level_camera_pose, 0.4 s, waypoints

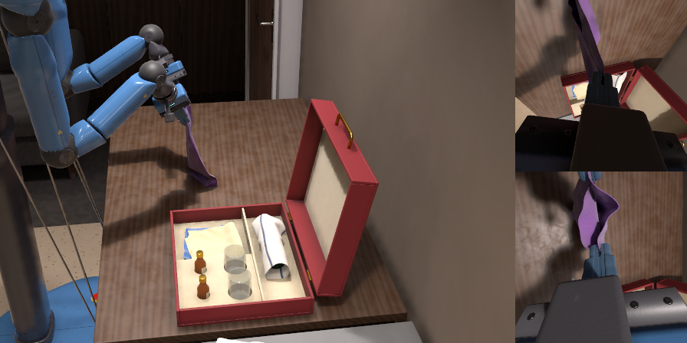R -209 910 1751, 30 84 46, 89 -42 18, 2. L -225 910 1857, 42 85 -32, 90 -42 5, 2. Base. Camera 1172, 1 53 85, 100 -1 0
R448728688530584546589458518002 L444727714542585468590458505002 B500500500

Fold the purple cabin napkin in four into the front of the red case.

R451714678543580542584448513000 L447714705552577463585448512000
